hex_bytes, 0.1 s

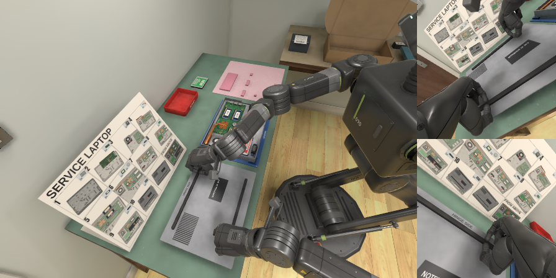R -60 679 422, -5 100 1, -94 -5 35, 0, tips 18 35 107, 19 55 109, 6 45 63, -10 42 56, -22 42 51. L 36 678 177, -5 100 2, 94 5 -34, 0, tips 17 -35 107, 19 -55 109, 6 -45 63, -10 -43 56, -22 -42 51. Base. Camera 697, -2 76 65, 100 3 0

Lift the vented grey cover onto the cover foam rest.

8028027FB800800800FF67F37808537E687985A8008008008008008008008008007FE7FE7FB800800800FFF7E78878537E778085A800800800800800800800800800800800800
